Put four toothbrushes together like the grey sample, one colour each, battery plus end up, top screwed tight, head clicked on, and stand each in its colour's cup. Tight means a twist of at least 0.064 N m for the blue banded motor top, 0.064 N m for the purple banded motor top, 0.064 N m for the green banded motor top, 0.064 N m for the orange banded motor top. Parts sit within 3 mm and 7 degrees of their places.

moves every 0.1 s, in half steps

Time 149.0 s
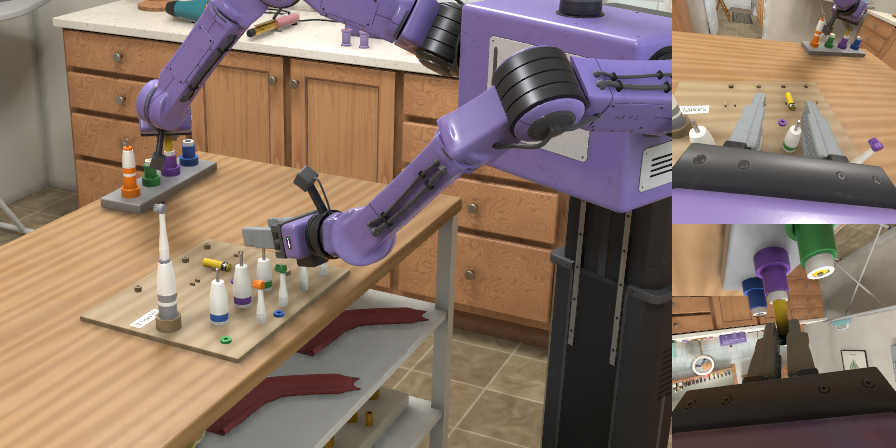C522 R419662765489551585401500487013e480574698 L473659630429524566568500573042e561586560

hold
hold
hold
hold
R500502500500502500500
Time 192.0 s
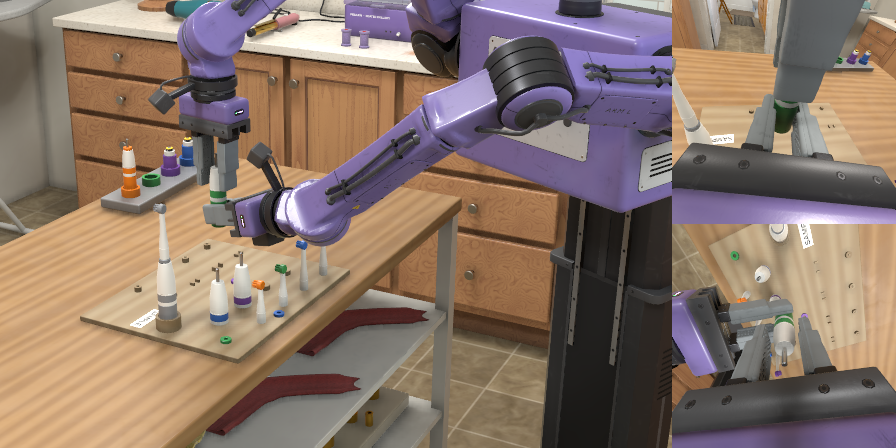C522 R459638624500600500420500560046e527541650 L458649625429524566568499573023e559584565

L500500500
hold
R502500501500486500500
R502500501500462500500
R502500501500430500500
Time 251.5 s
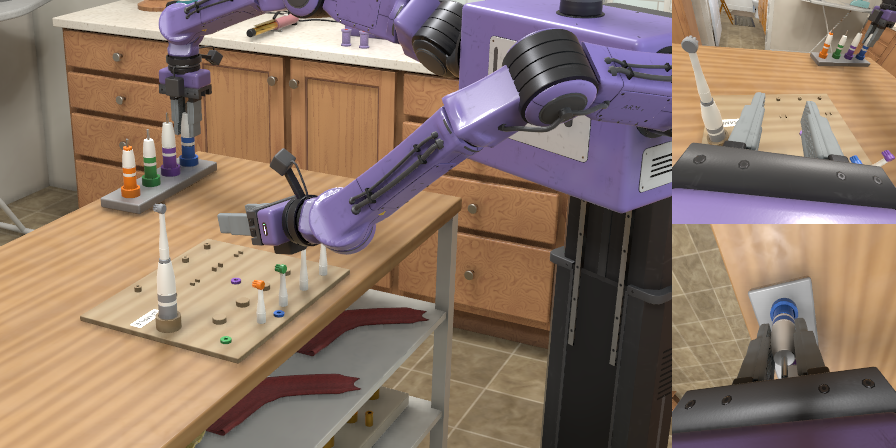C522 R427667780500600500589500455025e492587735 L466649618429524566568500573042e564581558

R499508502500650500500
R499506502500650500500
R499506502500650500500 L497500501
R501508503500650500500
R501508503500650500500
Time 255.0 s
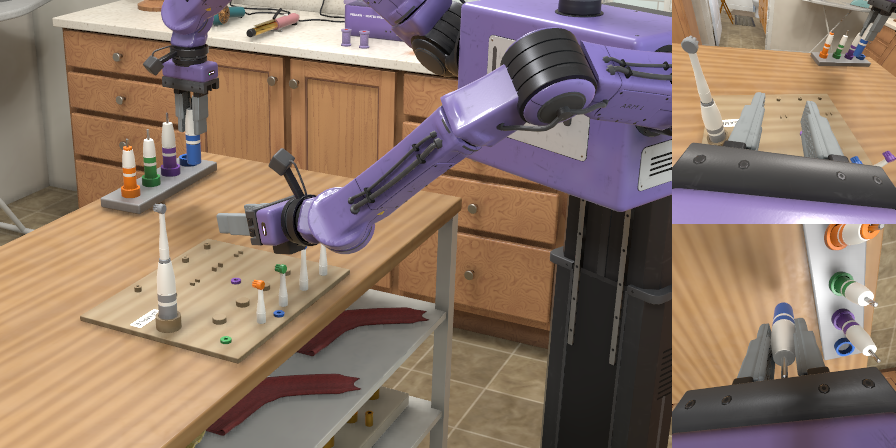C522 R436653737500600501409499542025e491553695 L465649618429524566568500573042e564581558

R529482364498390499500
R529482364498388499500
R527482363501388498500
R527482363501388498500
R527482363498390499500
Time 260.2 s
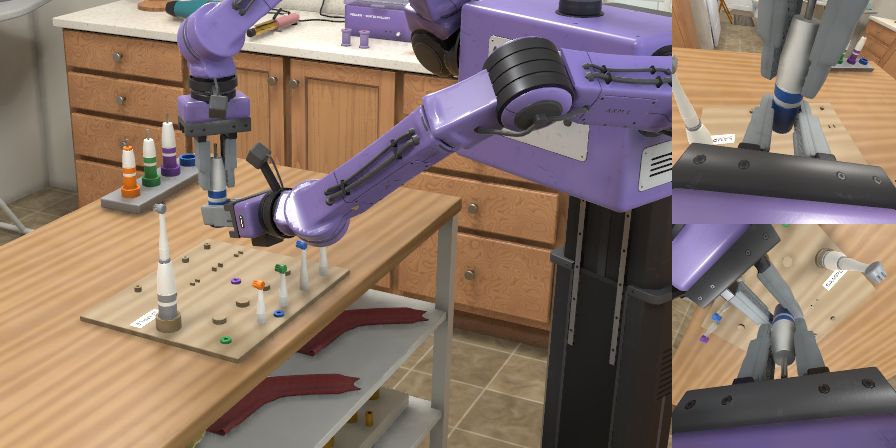C522 R459638624500600500403500474025e525540654 L457649625429524566568499573026e559585565

R500500500500634500500
R500498500500618500500
R501498498500596500500
R501498498500578500500
R500498500500550500500
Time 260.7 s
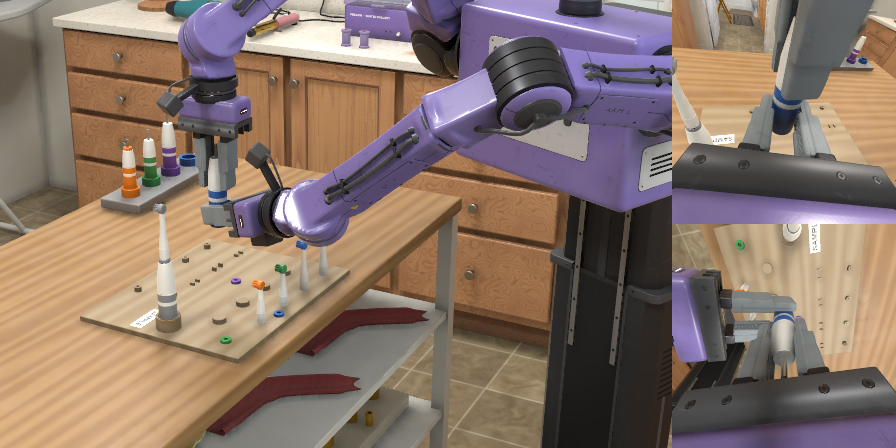C522 R459638624500600500412500548025e527541650 L457649625430524567569499573026e559585565

hold
hold
hold
hold
L501500498500498500517
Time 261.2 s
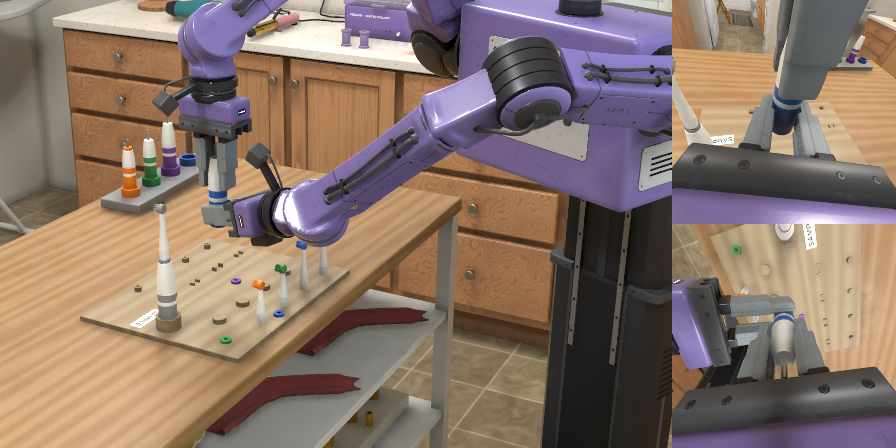C522 R459638624500600500416500554025e528542649 L457649625430524567569500572028e559585565

hold
hold
R500500500500500500500
L505498494
L518500482
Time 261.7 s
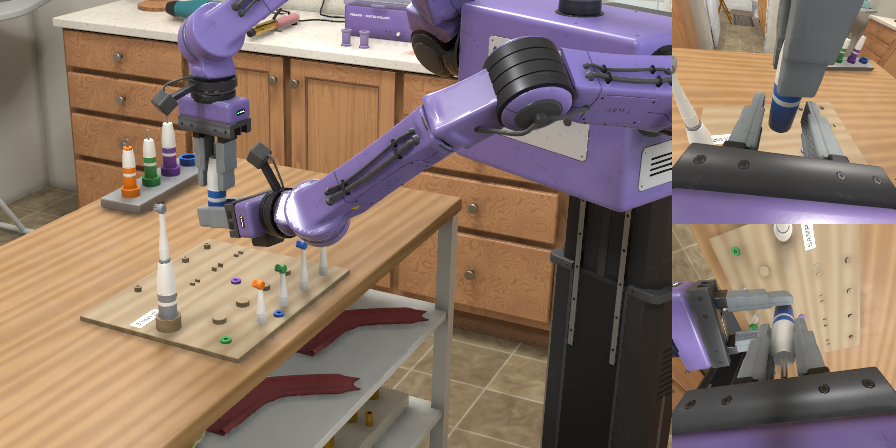C522 R459638624500600500416500554025e528542649 L457649625429524567569500573042e559585565

R500492500 L532498469e517482473
R502478501 L544498460e525478461
R499470511500496500500 L548490455e529468461
R495472531500492500500 L547474457
R488486561500486500500 L548460455
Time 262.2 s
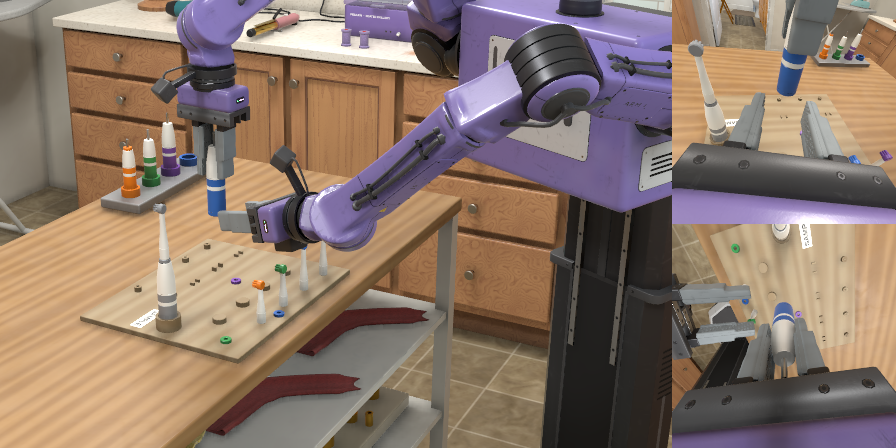C522 R459634627500600500415500552025e529540651 L467646616429524566568500573042e564579557

R483500593500480500500 L551454455
R477510617500476500500 L551458455
R475516629500474500500 L543466462
R473520633500472500500 L529478475
R472522634502472501500 L514490487
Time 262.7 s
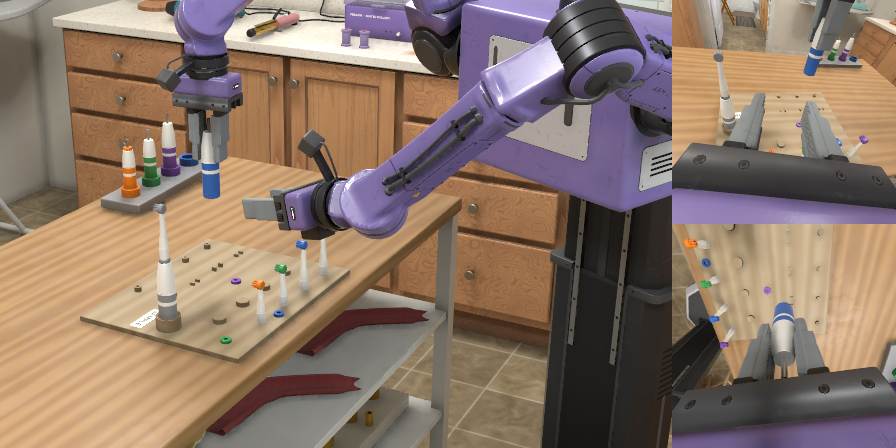C522 R453637651500600499407500536025e523536662 L476639608429524566568500573042e573570550

R471524636502472501500 L505496496
R473524637502472501500
R473524637502472501500
R474522635502472501500
R473522637502472501500
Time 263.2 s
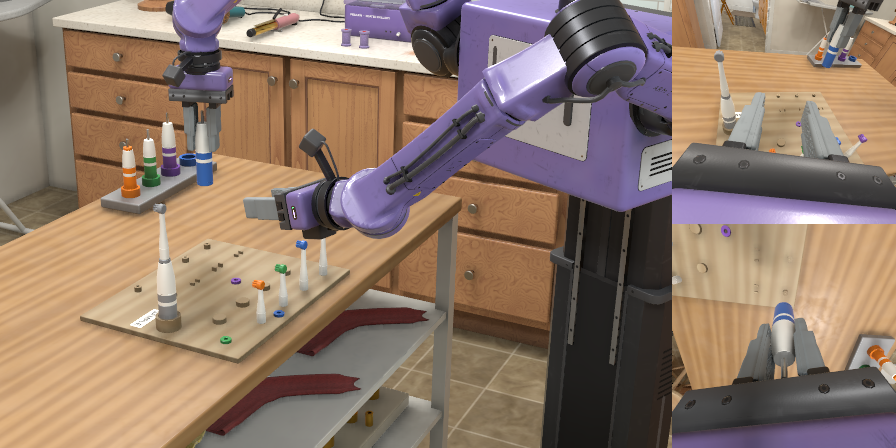C522 R448642680500600500401500515025e515535677 L476639608429524566568500573042e574570549

R471522636502472501500
R471524636502472501500e463518587
R471522636502474501500
R473522637502474501500
R473522637502472501500
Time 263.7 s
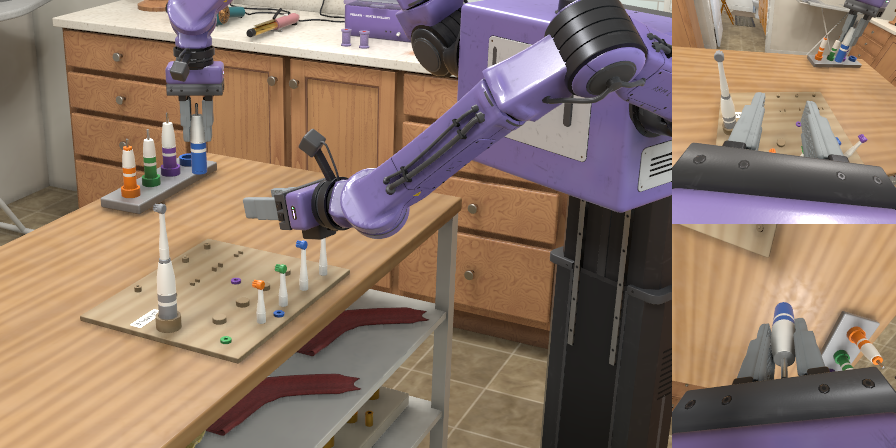C522 R442647709500600500400500495025e507539695 L476639608429524566568500573042e574570549

R471522636502472501500e465536570
R471522636502472501500e466542564
R471522636502472501500e463546553
R471522636502472501500e467552559
R471520636502472501500e467558559
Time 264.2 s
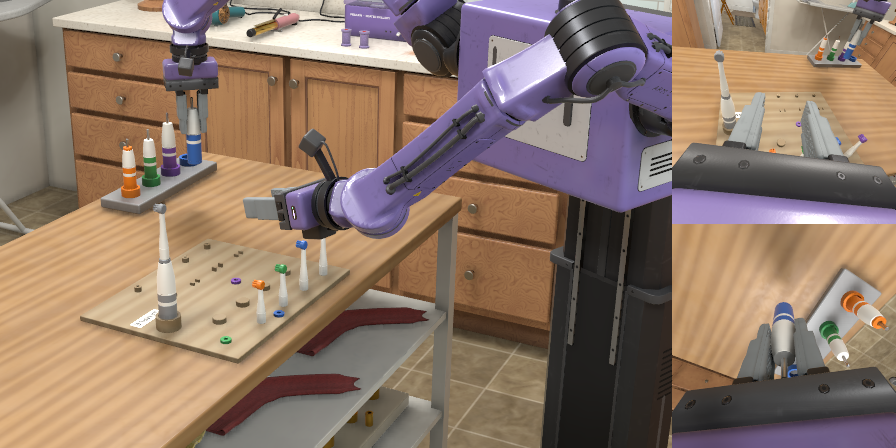C522 R436652735500600500403500476025e499548709 L476639608429524566568500573042e574570549

R471522636502474501500e467566562
R473522637502474501500e474574567
R471520636502472501500e479584575
R471520632502472501500e485592576
R473518624501474503500
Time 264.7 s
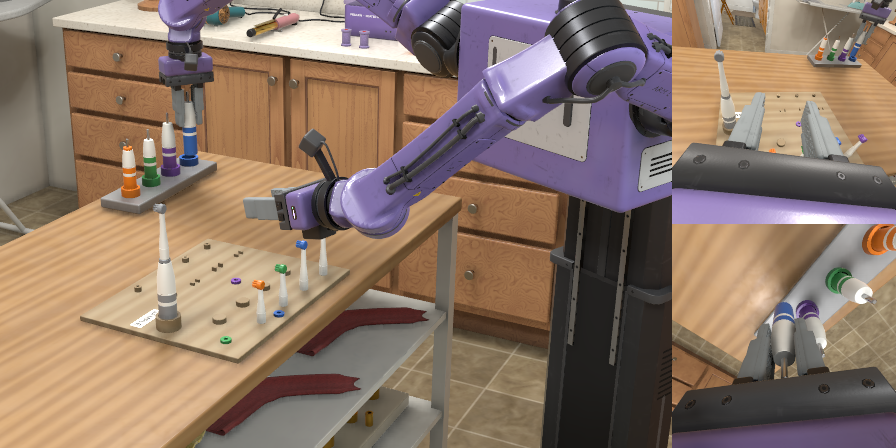C522 R430658766501600499411501455025e494565725 L476639608429524566568500573042e574570549

R476516605501480503500
R482512581501484503500
R488504553502490501500
R495500527
hold
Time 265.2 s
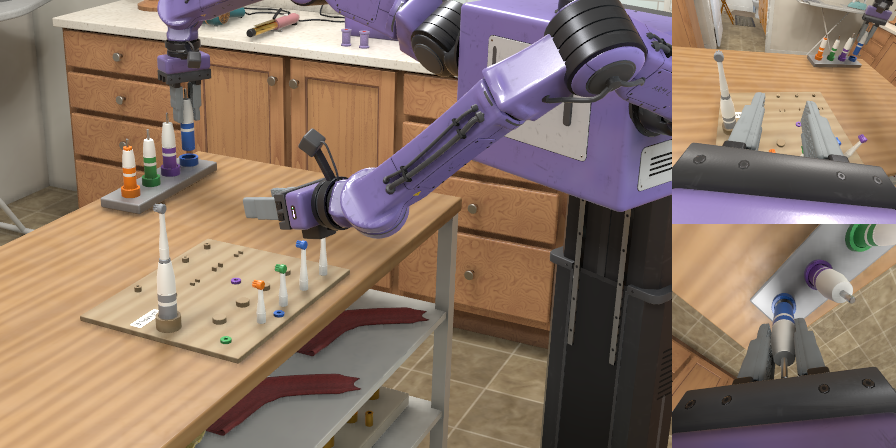C522 R427660780501600499415500447025e493581734 L476639608429524566568500573042e574570549

hold
hold
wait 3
R499496497
hold
hold
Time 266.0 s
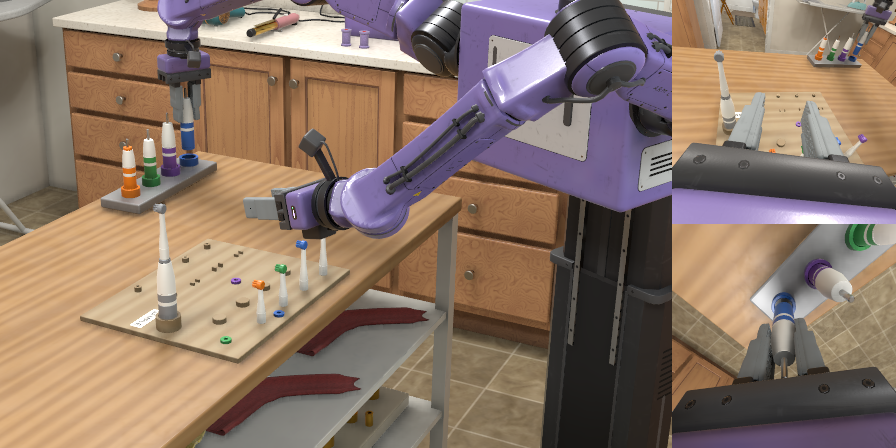C522 R427660780500600500415500447025e493581734 L476639608429524566568500573042e574570549

hold
hold
R500512500
R502524501
R501536503
R501538503
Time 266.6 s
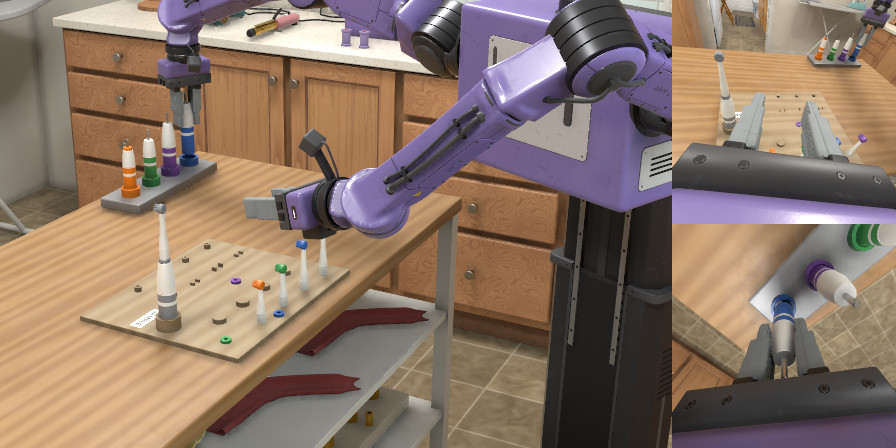C522 R427663780500600500415500447025e492583734 L476639608429524566568500573042e574570549

R500532500
R500524500
hold
hold
R501500498
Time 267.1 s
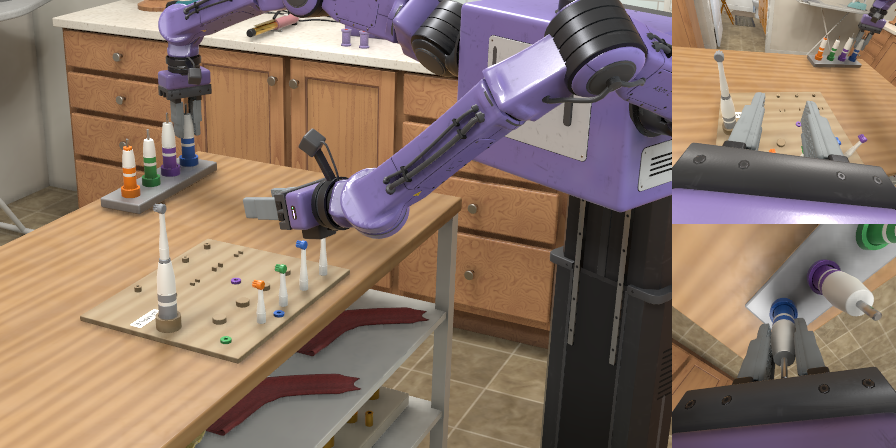C522 R427668780500600500415500447025e492587735 L476639608429524566568500573042e574570549

hold
hold
R500500500500500500514 L513490489e510486498
R500496500 L526478477
R500480500 L542460459
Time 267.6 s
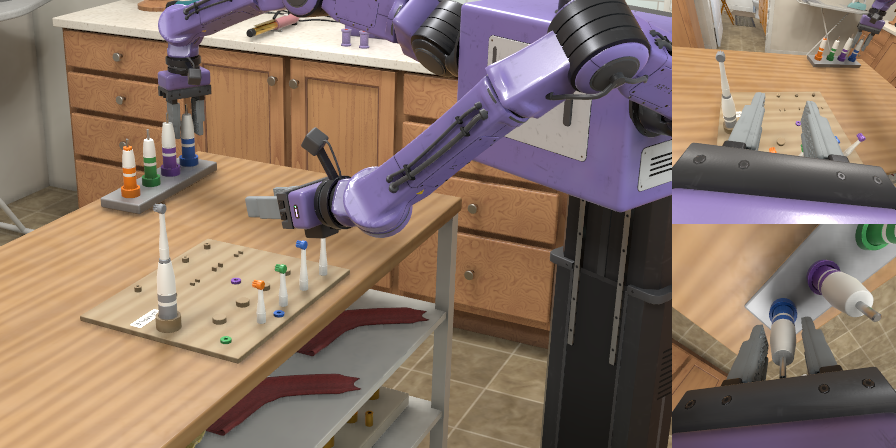C522 R427668780500600500415500447039e492586734 L477637606429524566568500573042e576568549

R503458499 L552452453
R501430498 L551454455
R502412496500498500500 L542464463
R503410490500492500500 L526478477500500500500
R505422478500482500493
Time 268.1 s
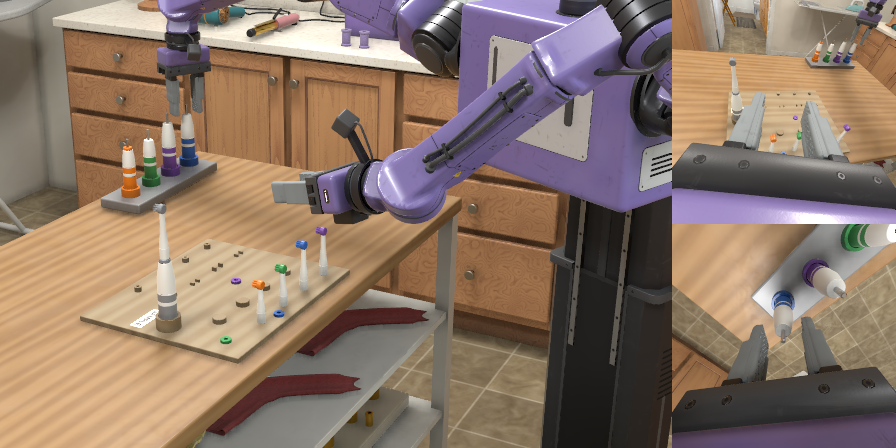C522 R427654780500600500416500446039e493578733 L487629598429524566568500573042e587560544

R510448447500466500500e507416456
R516472414500452500500e504404432
R524494386500444500500e504404416
R528508370501442498500
R530518366501442498500
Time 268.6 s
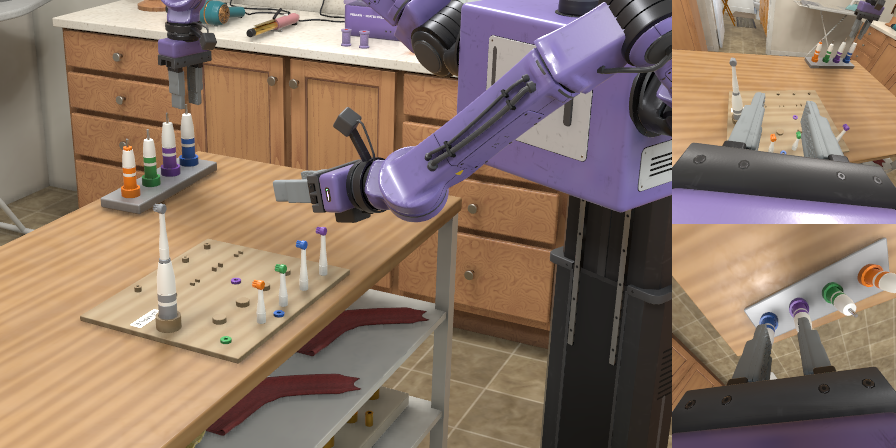C522 R429648765499600500435500424032e495559720 L487629598429524566568500573042e587560544

R528522366498442499500
R528524366498442499500
R526524365498442499500
R527524363500442500500
R527524363500442500500
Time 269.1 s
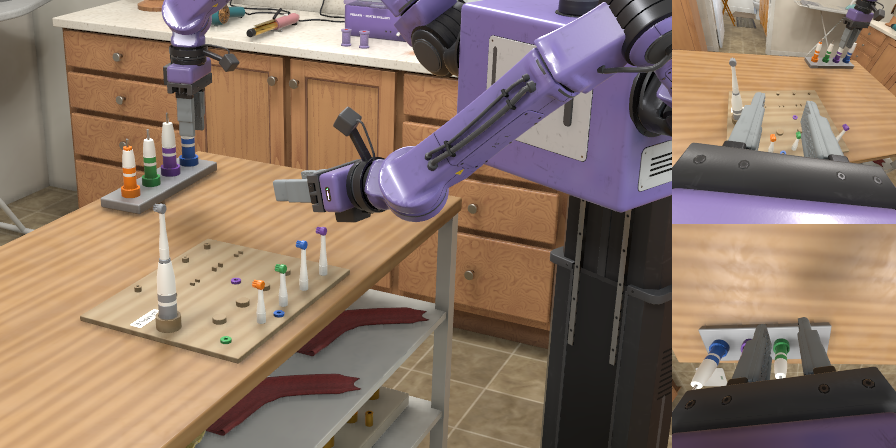C522 R436653734500600500476500403032e499548709 L487629598429524566568500573042e587560544

R527524363500442500500
R526524365498442499500
R526524365498442499500 L500500500
R527524367498442499500
R527522367500442500500
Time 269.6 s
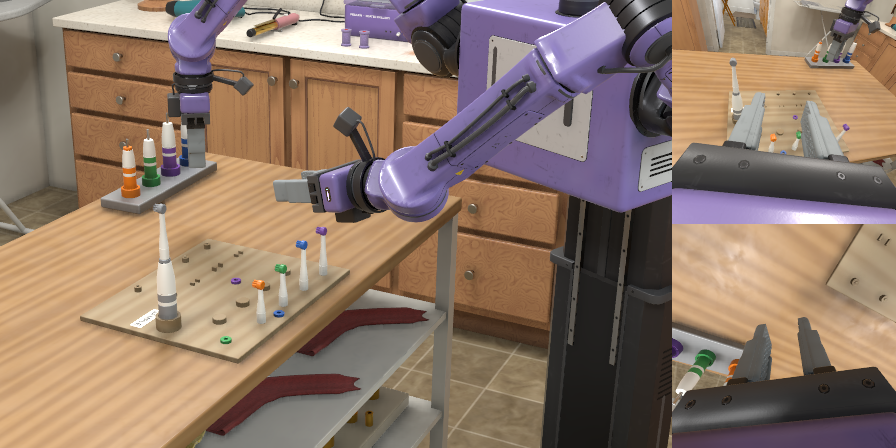C522 R441658707499600500515500401032e501544699 L487629598429524566568500573042e587560544

R527522367500442500500 L500500500
R528522366500442500500
R528524366498442499500
R528524366498442499500
R527524367498442499500
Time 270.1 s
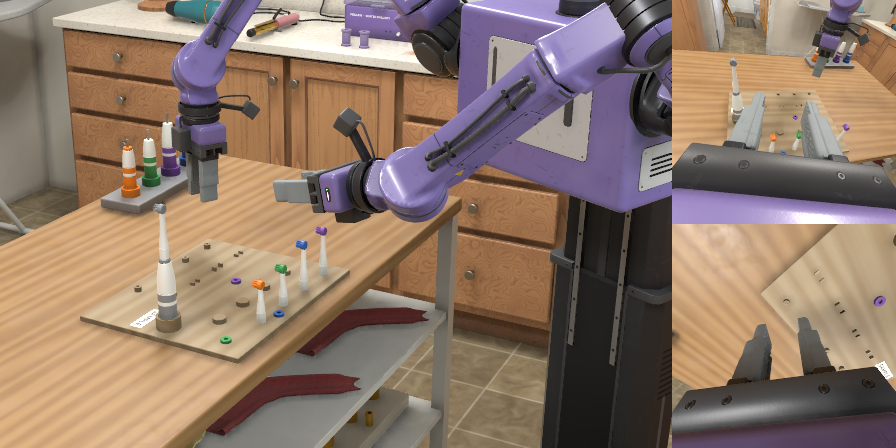C522 R447664676500600500559501419032e500544688 L487629598429524566568500573042e587560544

R526524365500442500500
R526524365500442500500
R526524365500442500500
R526522365498442499500
R527522367498442499500
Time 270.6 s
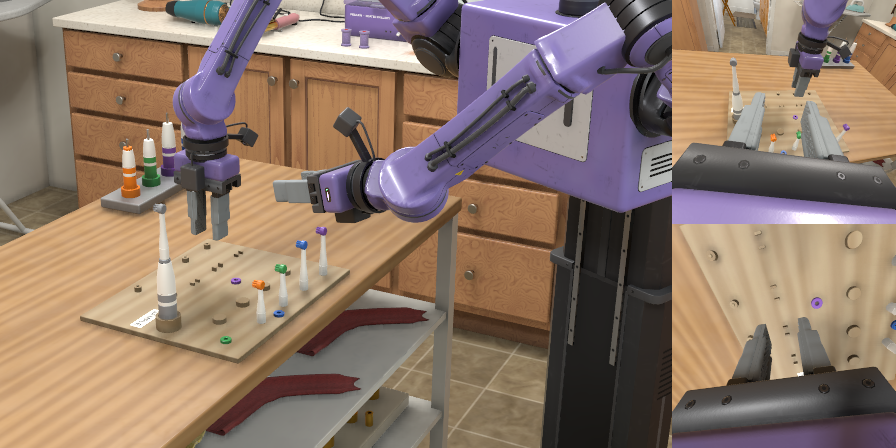C522 R453669647500600501587501451032e498548675 L487629597429524566568500573042e587560544

R527522367498442499500
R528524366497442501500
R526524365497442501500
R526524365497442501500
R525522366500442500500
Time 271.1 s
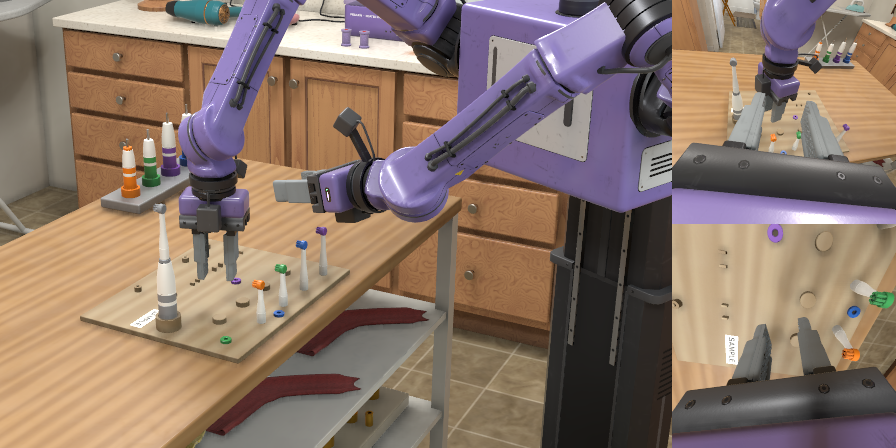C522 R458674621500600500599500488032e496557661 L487629598429524566568500573042e587560544

R523522374500446500500
R521520387500452500500
R518516410497462501500
R514510435497472501500
R508506463497484501500
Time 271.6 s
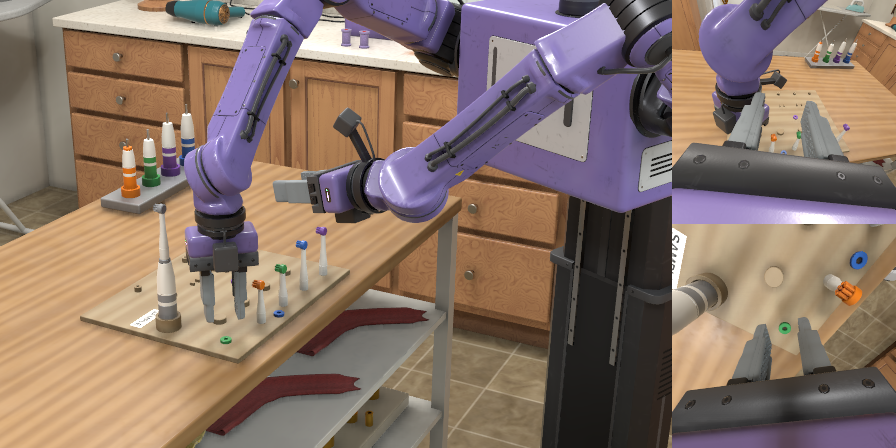C522 R463678596500600500597500526032e496568650 L487629597429524566568500573042e587560544

R501502485
hold
hold
hold
R500516500
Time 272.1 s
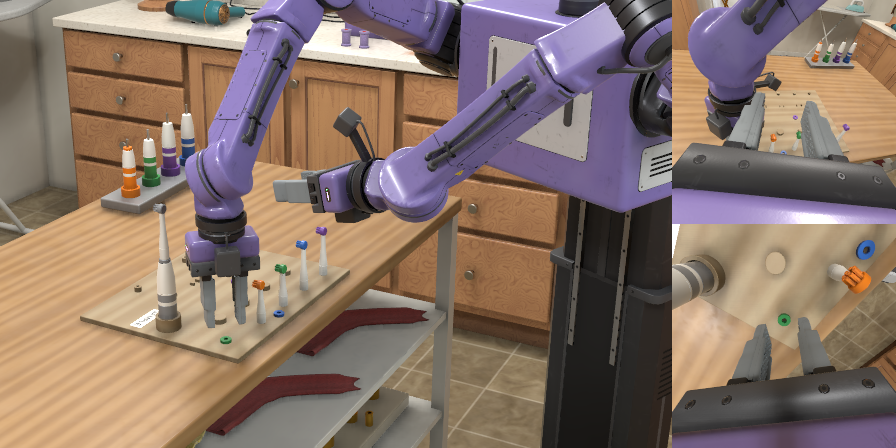C522 R464679594500600500596500529032e496569649 L487629598429524566568500573042e587560544

R497532501
R499544502
R498540499
R500526500
hold
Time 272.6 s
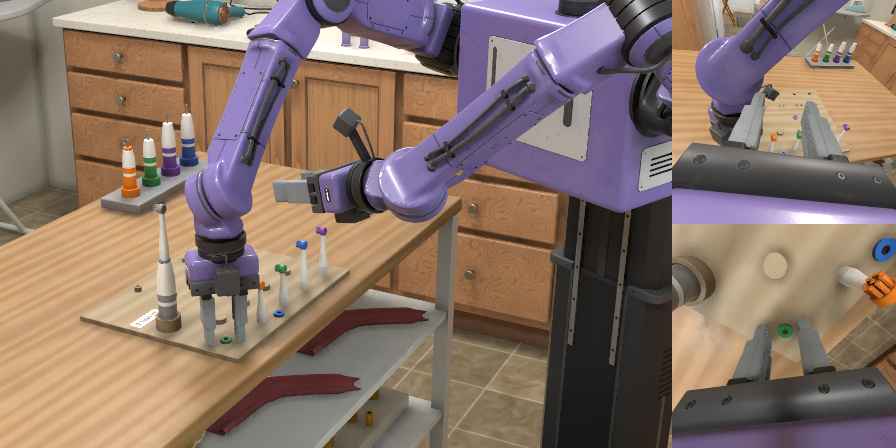C522 R463686594500600500596500529032e495574647 L487629597429524566568500573042e587560544

hold
R502500501500500500487
hold
hold
hold
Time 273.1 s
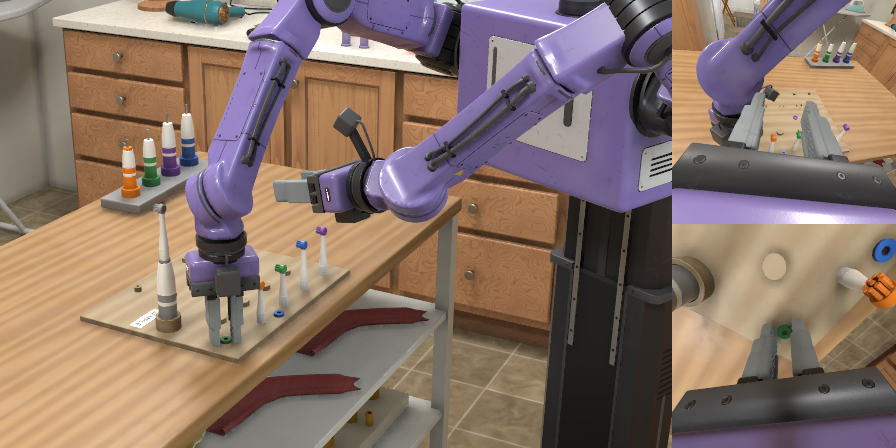C522 R463686594500600500596500529019e495574647 L487629598429524566568500573042e587560544

R500500500500500500490
hold
hold
hold
R500500500500500500494
hold
hold
R502500501
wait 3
R498486504
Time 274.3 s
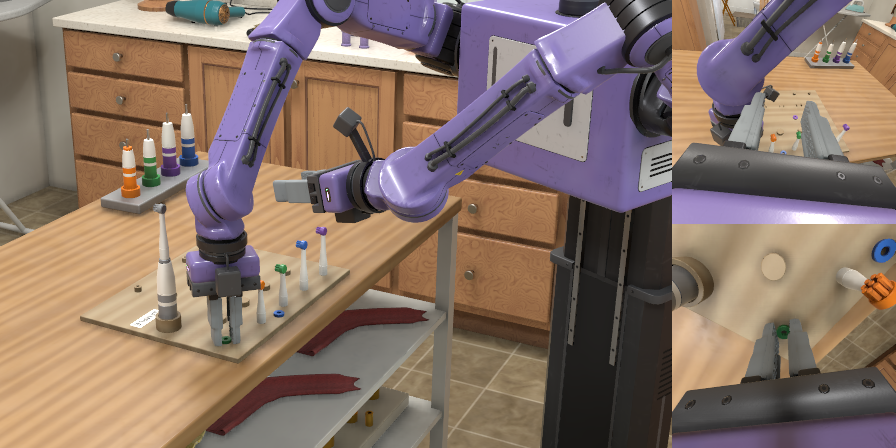C522 R464686594500600500596500529015e495574647 L487629598429524566568500573042e587560544

R499474511
R496464534500504500500
R492464562500506500500
R486466595500510500500
R484468620500512500500
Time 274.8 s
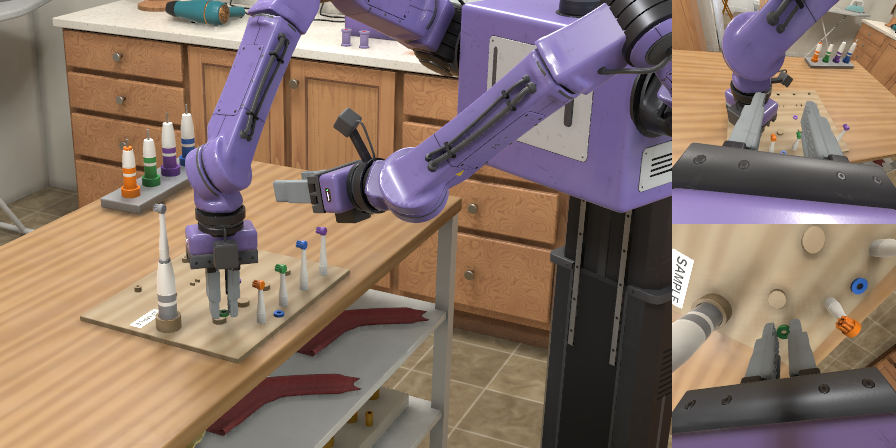C522 R462680603500600499596501526015e495566653 L487629597429524566568500573042e587560544

R482472633501512498500
R484474638503512499500
R483474640503512499500
R483474640503512499500
R483474640501514498500e500464599
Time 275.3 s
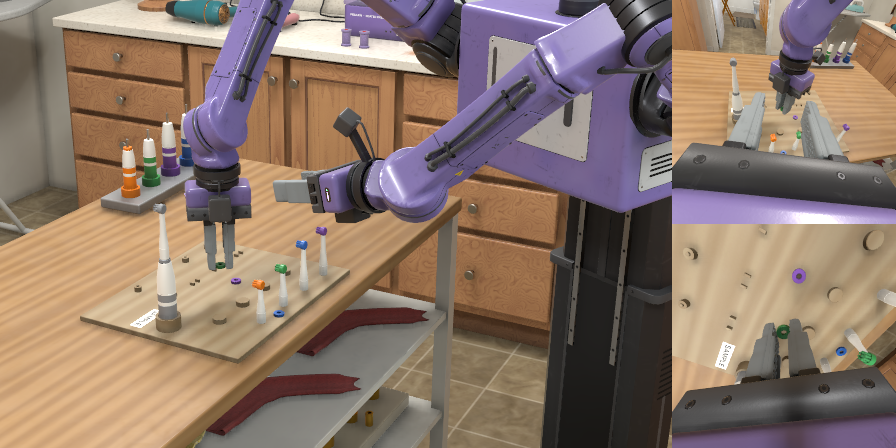C522 R458673635500600500599500517015e494554672 L487629597429524566568500573042e587560544

R481476639500514500500e504468599
R480476641500514500500e509474599
R476476641502512501500e515478596
R472476639503512499500
R468474637503512499500
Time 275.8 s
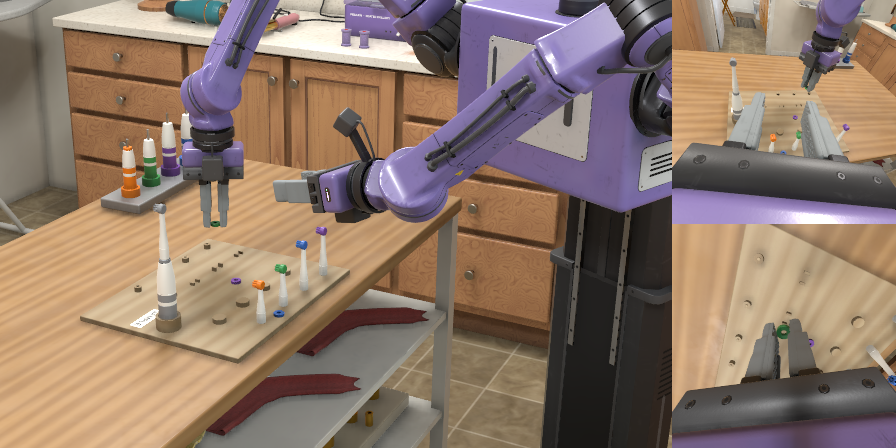C522 R453668664500600499600500507015e496548693 L487629598429524566568500573042e587560544

R462474636503512499500
R456474635502512501500
R450474634502514501500
R448474633503514499500
R442474632503514499500e507512542
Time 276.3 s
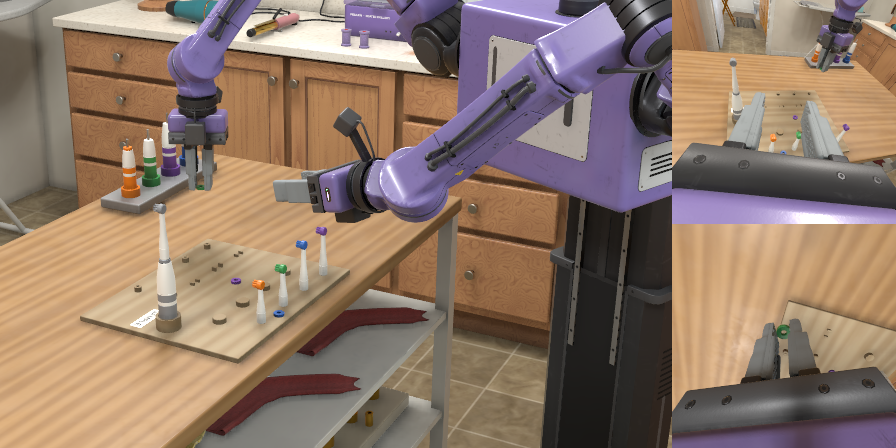C522 R444662692500600499600500497015e500548711 L487629598429524566568500573042e587560544

R438476630503512499500e498510517
R433474627502512501500e488512501
R432474625502512501500e484520509
R432472625502512501500e480530517
R434474626502512501500e475538521
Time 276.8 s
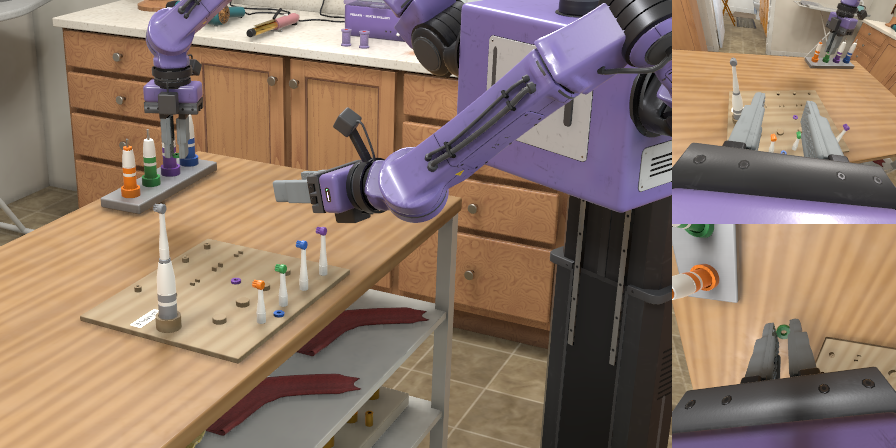C522 R431658716500600500599500489015e498552715 L487629597429524566568500573042e587560544

R434474626502512501500e473548526
R436476622500514500500e472560532
R438476614500512500500
R442478605501512503500
R453482584501508503500
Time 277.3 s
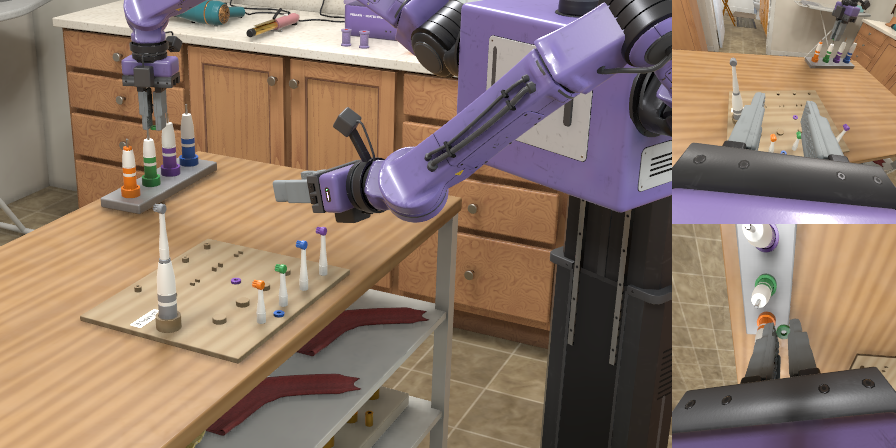C522 R417652741501600499598499481015e492565722 L487629598429524566568500573042e587560544

R467488562502506501500
R482492534502504501500
R493496514
hold
hold
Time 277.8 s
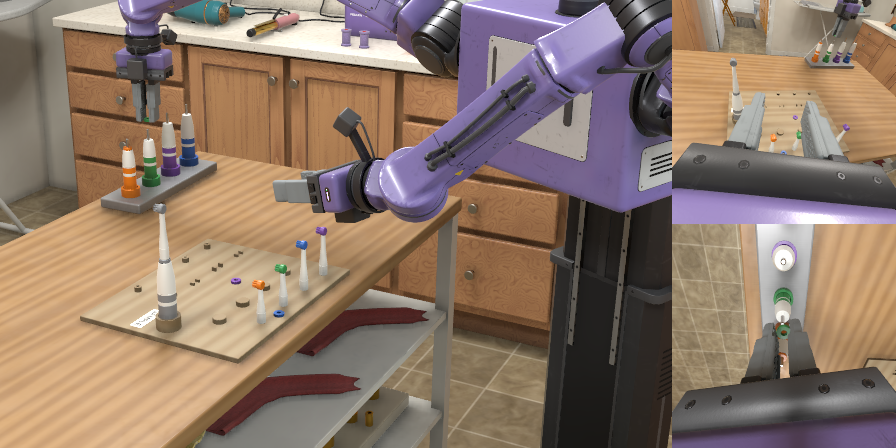C522 R413651749500600500597500477015e489572724 L487629598429524566568500573042e587560544

hold
R499514502
R497528501
R497540501
R498542499
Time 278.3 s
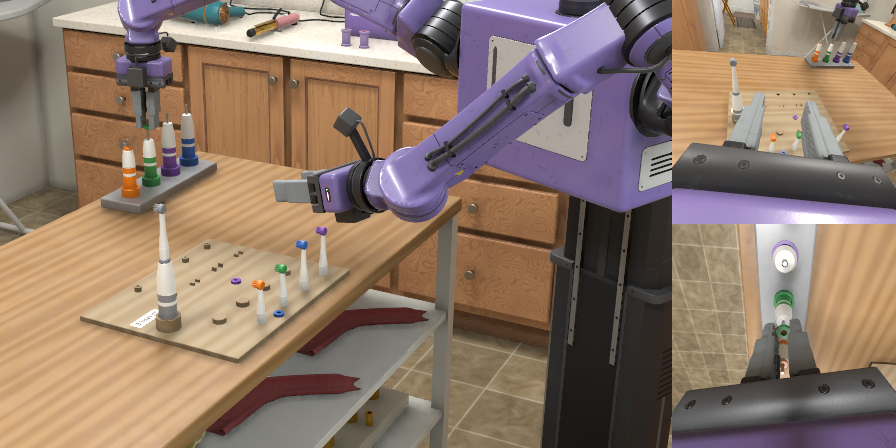C522 R412655750500600500597500477015e488574724 L487629598429524566568500573042e587560544

R500536500
R502528501
R500516500
hold
hold
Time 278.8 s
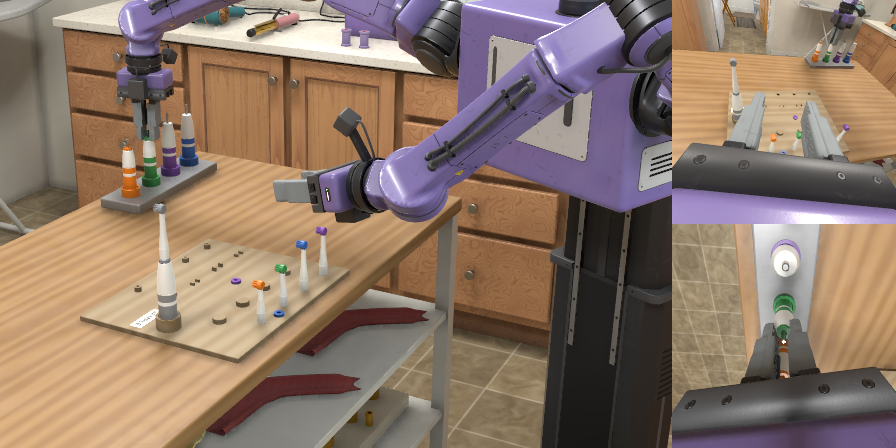C522 R412660750500600500597500477015e487577724 L487629598429524566568500573042e587560544

hold
R500500500500500500514
R500500500500500500513
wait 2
R503496499
R503480499
